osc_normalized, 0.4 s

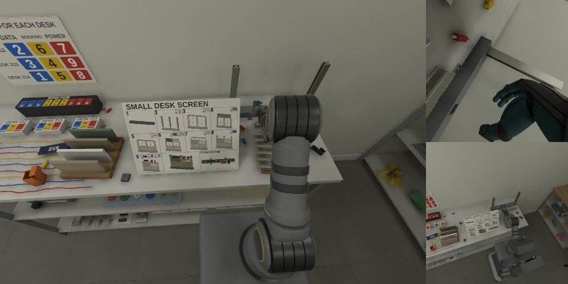R 609 -119 122, 69 -62 -37, 69 72 8, 44, tips 13 11 104, 18 67 105, 3 68 105. Base. Camera 13 154 694, 59 -4 -81, -6 -100 0

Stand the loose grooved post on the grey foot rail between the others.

[0.004, -0.197, -0.112, 0.274, 0.134, -0.334, -0.08, 0.000, 0.000, 0.000, 0.000, 0.000, 0.000, 0.000, 0.000, 0.000, 0.000, 0.000, 0.000]
